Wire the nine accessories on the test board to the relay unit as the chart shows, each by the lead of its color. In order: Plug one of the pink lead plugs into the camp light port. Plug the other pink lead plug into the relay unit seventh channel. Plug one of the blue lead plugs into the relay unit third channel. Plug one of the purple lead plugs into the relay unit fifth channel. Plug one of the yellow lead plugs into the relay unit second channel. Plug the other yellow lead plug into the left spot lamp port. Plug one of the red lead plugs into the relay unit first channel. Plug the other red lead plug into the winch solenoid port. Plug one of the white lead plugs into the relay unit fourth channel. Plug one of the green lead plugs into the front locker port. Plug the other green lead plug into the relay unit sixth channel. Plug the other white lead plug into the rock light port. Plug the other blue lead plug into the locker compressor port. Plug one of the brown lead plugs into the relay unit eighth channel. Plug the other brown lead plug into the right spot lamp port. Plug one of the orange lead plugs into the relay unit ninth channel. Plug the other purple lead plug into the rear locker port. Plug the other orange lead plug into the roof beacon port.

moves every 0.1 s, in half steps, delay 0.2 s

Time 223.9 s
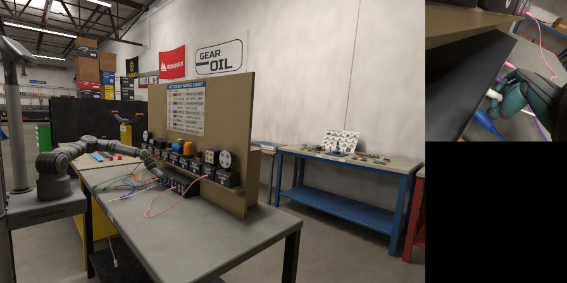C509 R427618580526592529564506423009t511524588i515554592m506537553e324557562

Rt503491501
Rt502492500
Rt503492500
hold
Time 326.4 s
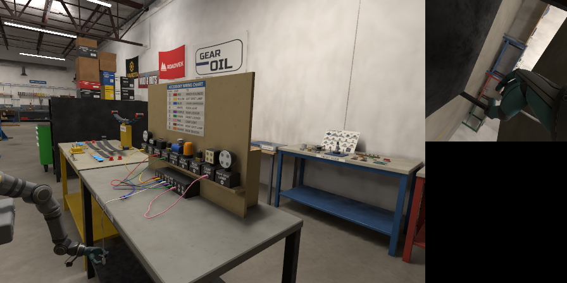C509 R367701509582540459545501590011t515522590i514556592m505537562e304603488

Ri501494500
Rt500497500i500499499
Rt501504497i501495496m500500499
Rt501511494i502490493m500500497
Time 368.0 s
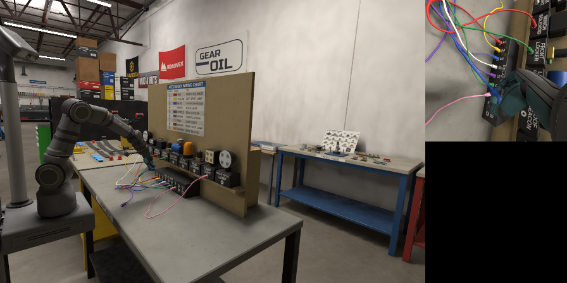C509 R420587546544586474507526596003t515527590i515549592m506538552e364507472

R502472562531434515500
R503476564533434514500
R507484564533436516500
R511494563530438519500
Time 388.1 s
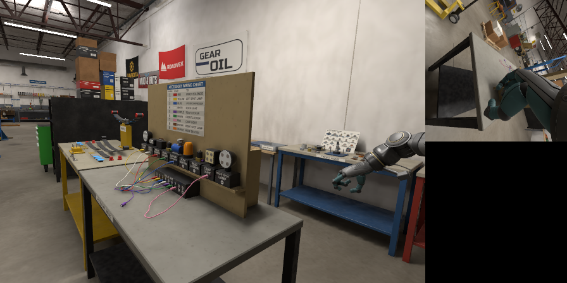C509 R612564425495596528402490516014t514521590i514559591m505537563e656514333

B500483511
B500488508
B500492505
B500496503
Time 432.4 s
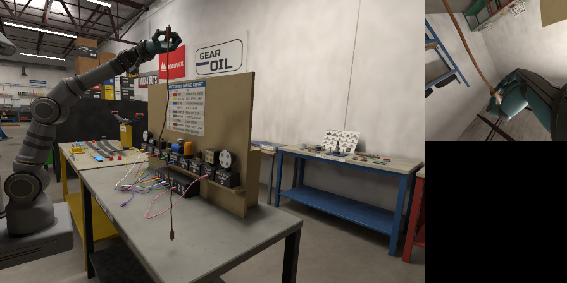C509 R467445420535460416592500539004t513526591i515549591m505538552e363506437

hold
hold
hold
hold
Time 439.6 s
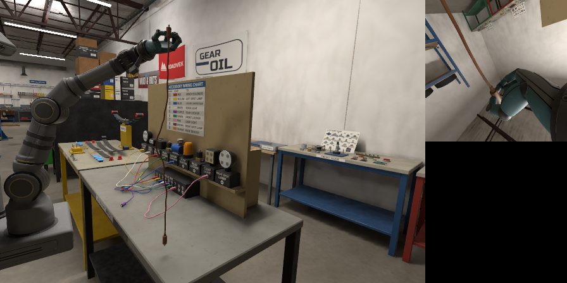C509 R467445420535460416592500539004t514527590i515549592m505538552e363506437

hold
hold
hold
hold
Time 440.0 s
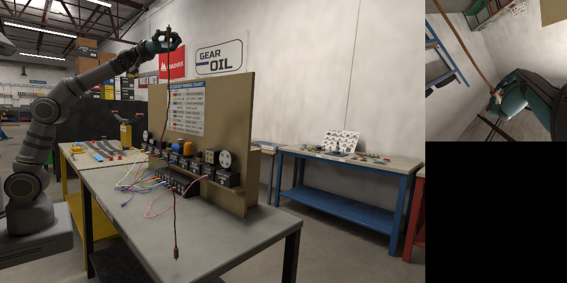C509 R467445420535460416592500539004t514527590i515549592m505538552e363506437

hold
hold
hold
hold
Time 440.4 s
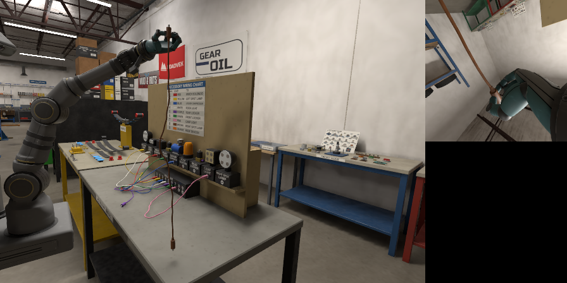C509 R467445420535460416592500539004t514527590i515549592m505538552e363506437

hold
hold
hold
hold
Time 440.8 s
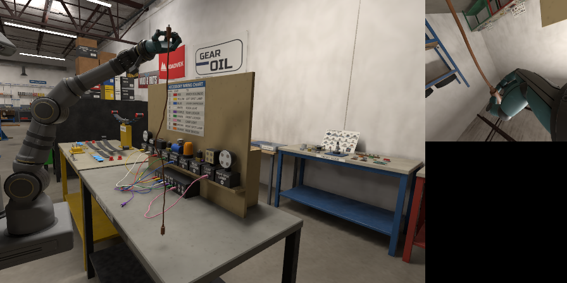C509 R467445420535460416592500539004t514527590i515549592m505538552e363506437

hold
hold
hold
hold
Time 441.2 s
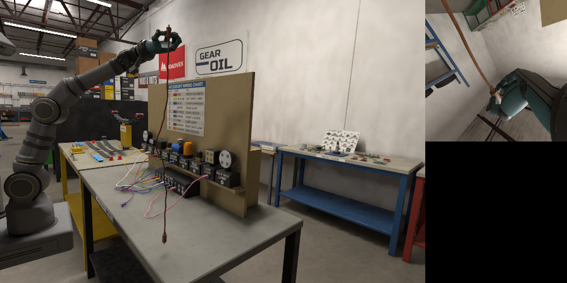C509 R467445420535460416592500539004t514527590i515549592m505538552e363506437

hold
hold
hold
hold
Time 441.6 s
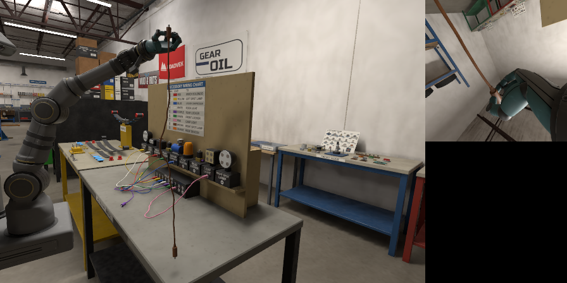C509 R467445420535460416592500539004t514527590i515549592m505538552e363506437

hold
hold
hold
hold
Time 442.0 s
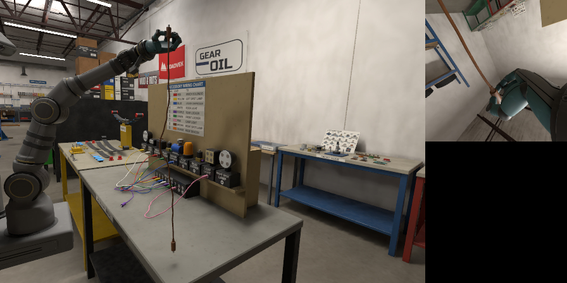C509 R467445420535460416592500539004t514527590i515549592m505538552e363506437

hold
Rt500505499i501494497
hold
hold
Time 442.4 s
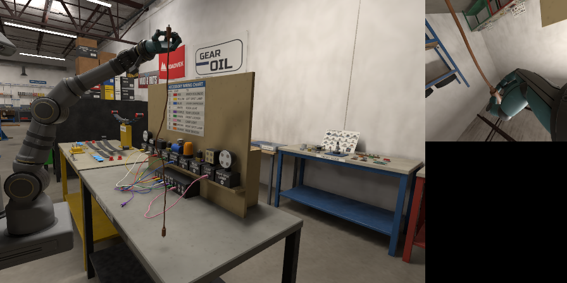C509 R467445420535460416592500539004t514527590i515549592m505538552e363506437

hold
hold
hold
hold
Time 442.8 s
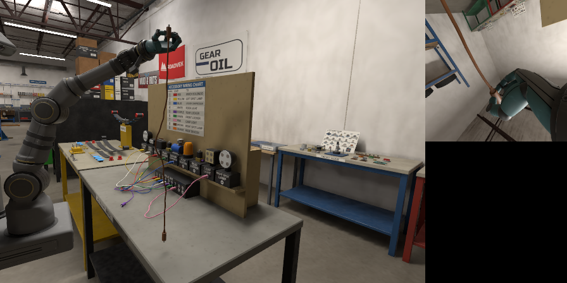C509 R467445420535460416592500539004t514526591i515549592m505538552e363506437

hold
hold
hold
hold
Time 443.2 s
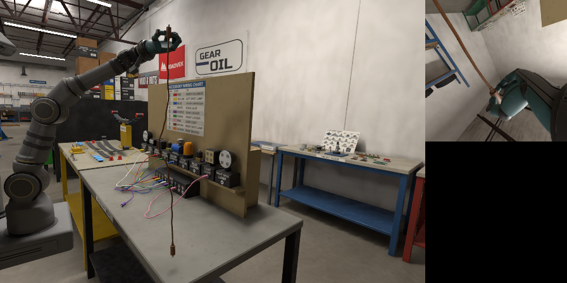C509 R467445420535460416592500539004t514526591i515549592m505538552e363506437

hold
hold
hold
hold
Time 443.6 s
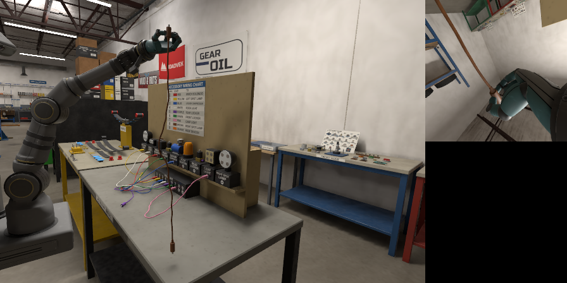C509 R467445420535460416592500539004t514526591i515549592m505538552e363506437

hold
hold
hold
hold
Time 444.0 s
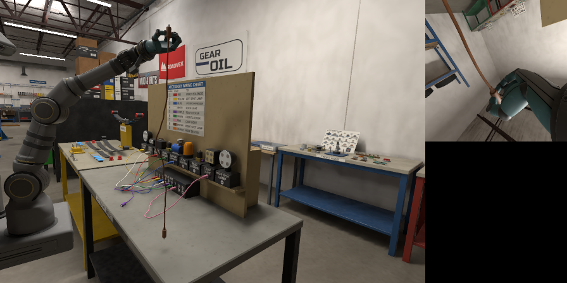C509 R467445420535460416592500539004t514526591i515549592m505538552e363506437

hold
hold
hold
hold
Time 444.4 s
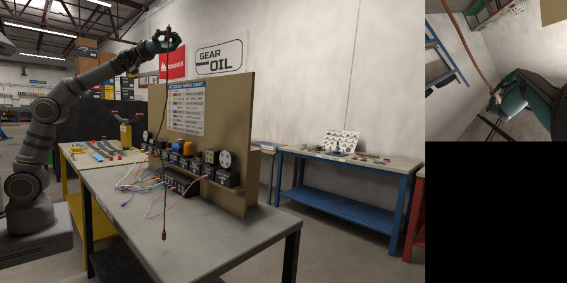C509 R467445420535460416592500539004t514526591i515549592m505538552e363506437

B503499502
B513495508
B528490516
B540486523
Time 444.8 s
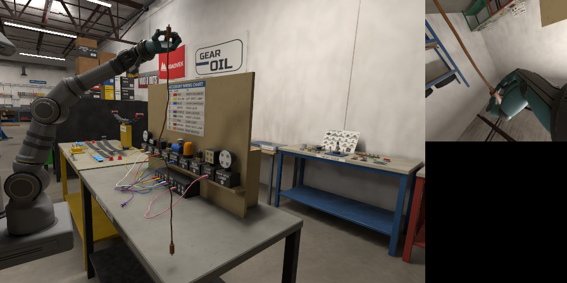C509 R467445421536460416592500539004t514526591i515549592m505538552e363506437

B543485525
Rt501506497 B536487522
B522492514
hold
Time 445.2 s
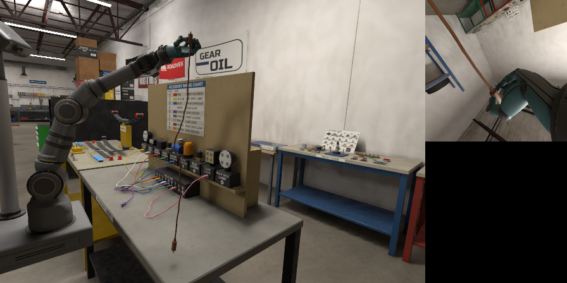C509 R485445436542460418589500545004t514526591i515549592m505538552e380506444

hold
hold
hold
hold
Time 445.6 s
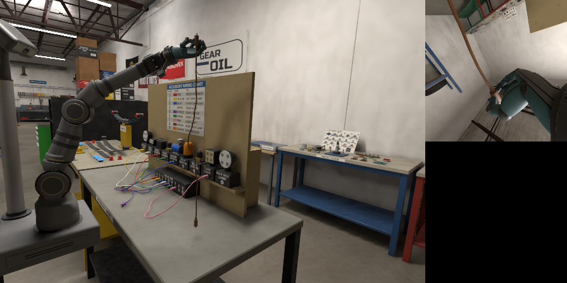C509 R485445437542460419589500546004t514527590i515549592m505538552e381506446

hold
hold
hold
hold
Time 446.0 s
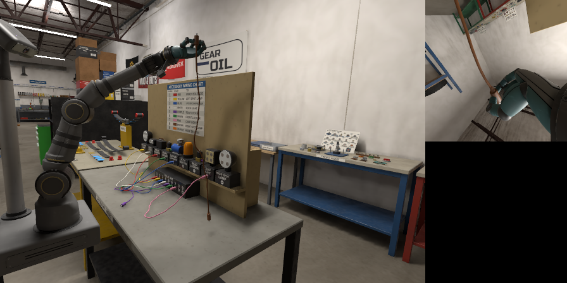C509 R486445437542460419589500546004t514527590i515549592m505538552e381506445

hold
hold
hold
R501518502502500501500
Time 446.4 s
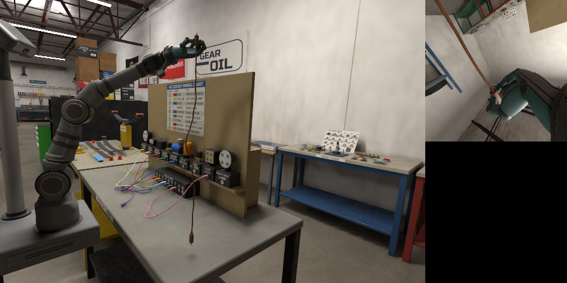C509 R486445437542460419589500546004t514527590i515549592m505538552e381506445

R501536504505502503500
R501542510507500504500
R500538515
R497528521505498503500
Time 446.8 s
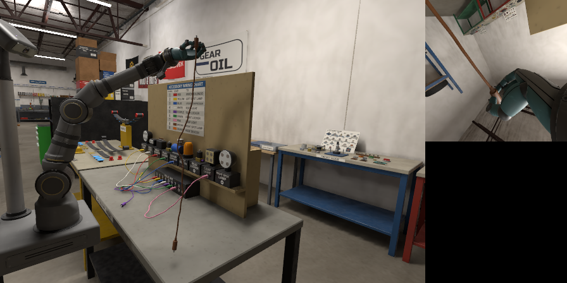C509 R486448437542461418589500546004t514527590i515549592m505538552e380506445

R498524525505498503500
R498520525505496503500
R499520527
R498520525502496501500
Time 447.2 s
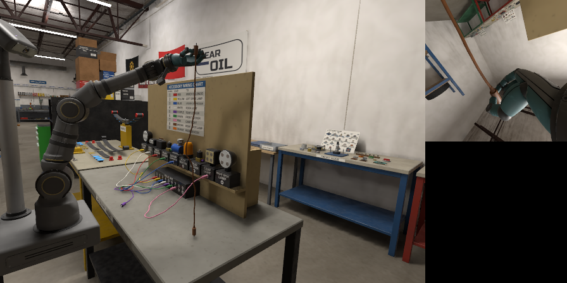C509 R485452440543464418588500547004t514527590i515549592m505538552e378505445

R497520528502496501500
R497520526502496501500
R497518528
R497518528503496503500
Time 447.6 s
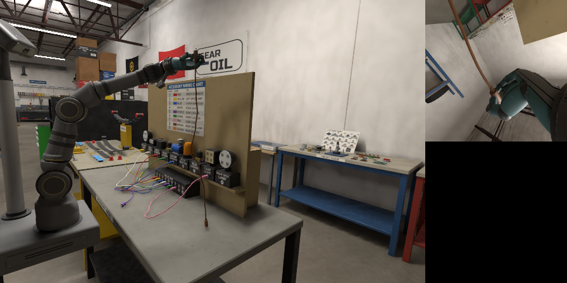C509 R485455444545465418588500548004t514527590i515549592m505538552e376505445

R496518530505496503500
R491518537505496503500
R488518547505494503500
R483516554505494503500
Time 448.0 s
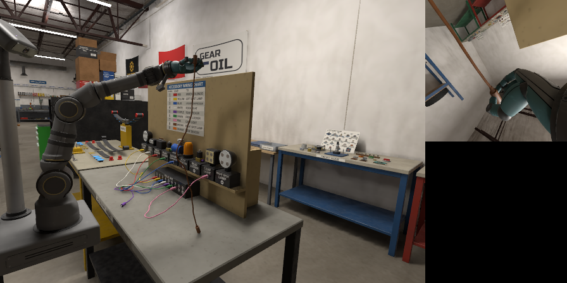C509 R484458449547467418587500550004t514527590i515549592m505538552e375505445

R483516559505492503500
R481516559505492503500
R481518561505492503500
R479516561505492503500
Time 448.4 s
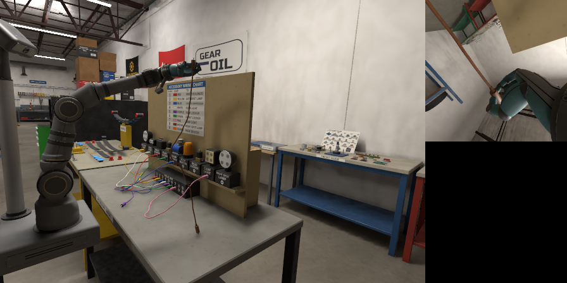C509 R482461456551470419585500553004t514527590i515549592m505538552e374505445

R479516561505492503500
R479516560505492503500
R479518561505492503500
R481520559505492505500
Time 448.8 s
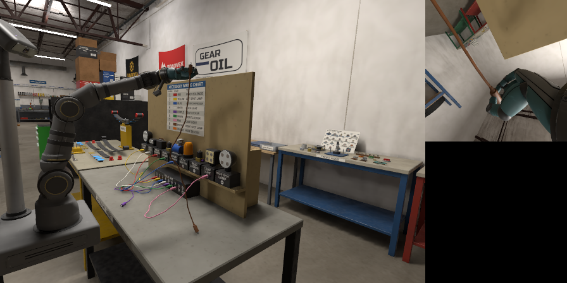C509 R478463465554473421583500556004t514527590i515549592m505538552e373504446

R479524560506492507500
R474536565508490508500
R466548573513488511500
R458564582516486514500
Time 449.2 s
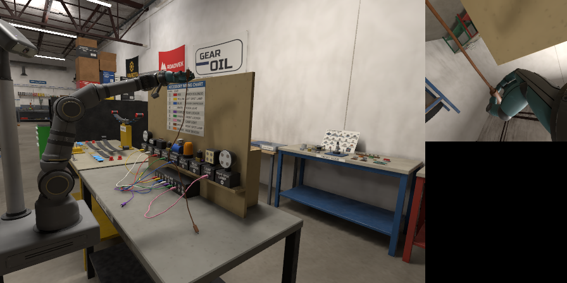C509 R475467474558476422580500560004t514527590i515549592m505538552e373505447

R451578588519484518500
R451592588522482521500
R450600586525480524500t501506498i501493496
R455614580529480530500t502508497i502492495
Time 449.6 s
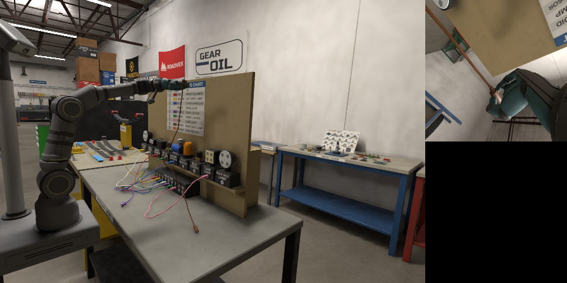C509 R469476486565486425575501566004t514527590i515549592m505538552e371504448

R458624573530480535500t502509497i502491495
R462632566529480540500t502510496
R465638561530480544500t501511495i502489494
R467640554529482548500t501512495i502489493
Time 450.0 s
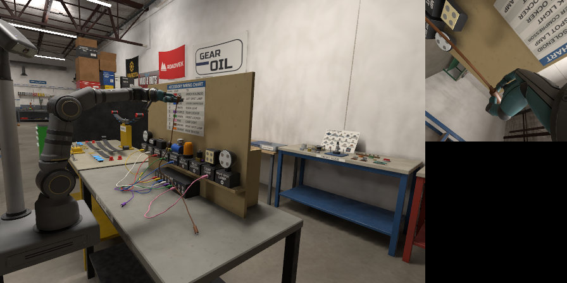C509 R462494499573506432568502573004t515527590i516549591m505538552e369504447

R468644552528482550500
R468644550525480553500t502511495
R467646548521480556500
R467646546516478560500
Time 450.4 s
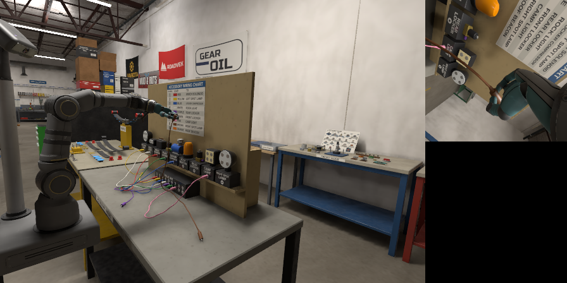C509 R457516507574533442560506580003t514527590i515549591m505538552e367504446

R467646546512478561500
R467646546510474561500
R464646545508472560500
R464644543509466556500
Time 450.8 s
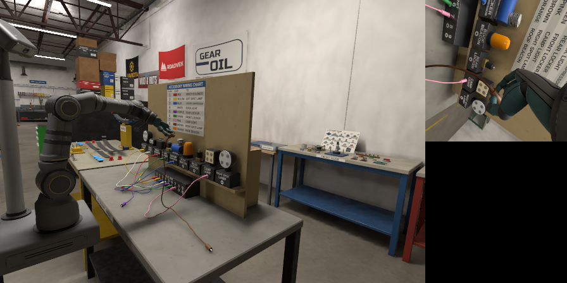C509 R451538515567558453547516587003t515527590i515549591m505538552e368504447

R462646543508460552500
R459644542509450543500
R458644542510444537500
R455642541513438532500
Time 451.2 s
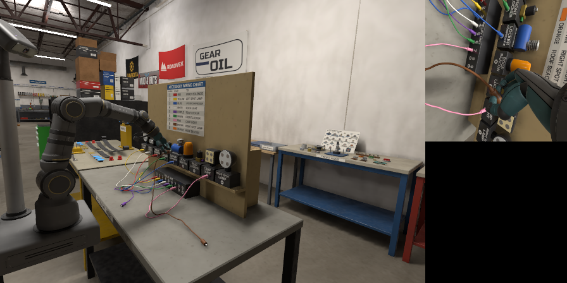C509 R445561522554577466526524594003t515527590i515549591m505538552e371505449

R456642539514434527500
R463640539517434526500
R470636541521434525500
R480628543530438525500
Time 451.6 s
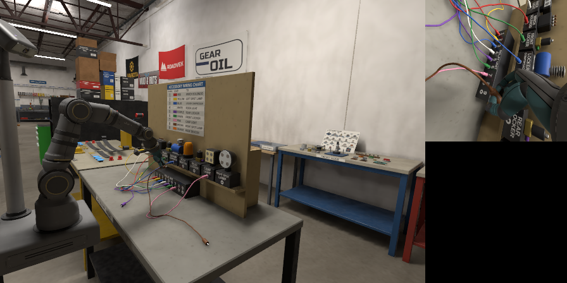C509 R438583529548587486491521597003t515527590i515548591m505538552e376506452

R490618546536440526500e661578474
R498606548540444527500e674606460
R505594548544446525500e669630457
R508580544541454522500
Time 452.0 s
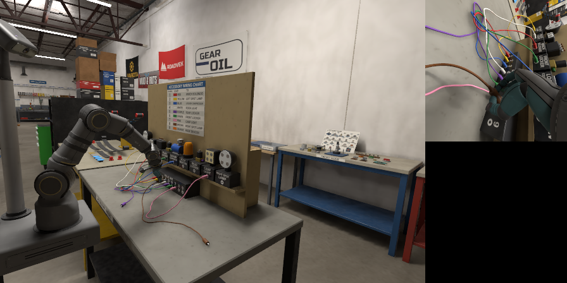C509 R433603536536593510459506591003t515527590i515548591m505538552e392512453

R507566535536464517500
R506544521524476512500
hold
R501510504
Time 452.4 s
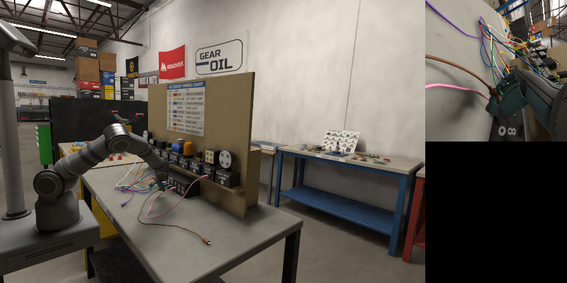C509 R434615543520592535440484578003t515527590i515548591m505538552e414530448

Rt500508497i501492496
Rt500505498i501495498
hold
hold
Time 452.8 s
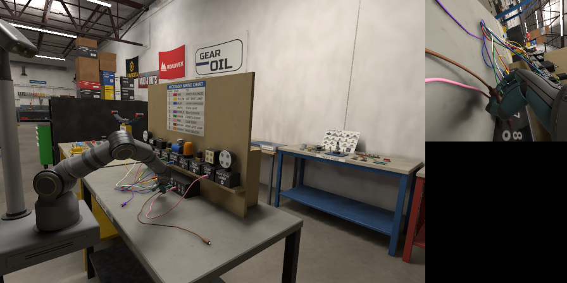C509 R434617544517591539437479575004t515527591i515549591m505538552e418536448

hold
hold
R504500499500498500500
R516502498495492505500
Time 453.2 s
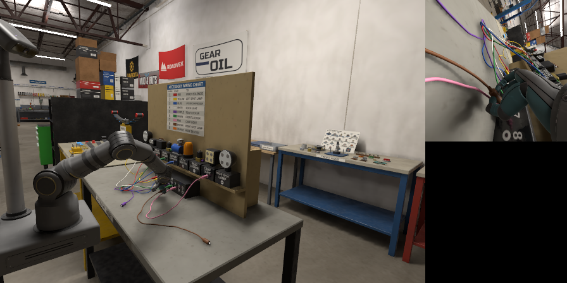C509 R434617544517591539437479575004t515526591i516549591m505538552e418536448

R532506498490486511500
R553510498486480516500
R565512503482478517500
R570510512485482514500i501494497
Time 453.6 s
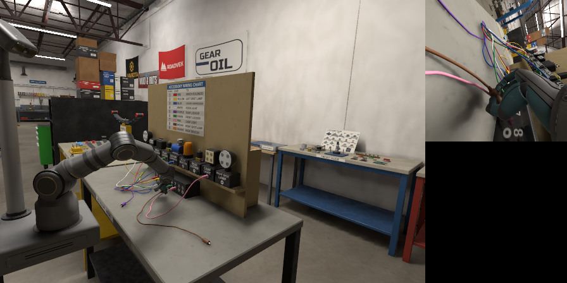C509 R436618544513592538435479573004t515526591i516549591m505538552e419537449

R562506523t500507497i501493496
R543504522t500509496i501492495
R524502514496498501500t501510496i502491495
R512500505t501511495i502490494
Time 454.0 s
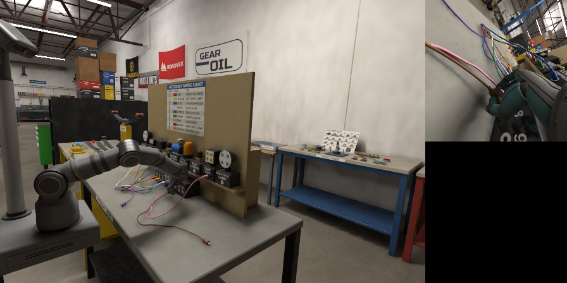C509 R445619546503595532430479568004t514526591i515549591m505538552e420546458

Rt501507497i501493496
Rt501505498i500495497
hold
hold
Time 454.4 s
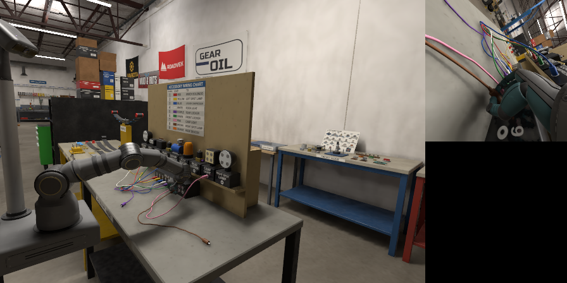C509 R447619547502595530430480568004t514527590i515549591m505538552e420549462

R507500502
R514500507
R517500510
R517500510
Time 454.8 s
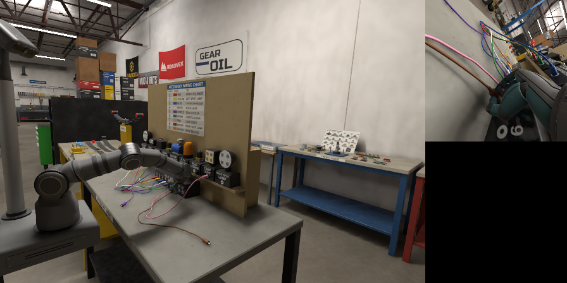C509 R448619547502595530430480568004t514526590i515549591m505538552e420550462

R515500510
R513500509
hold
hold
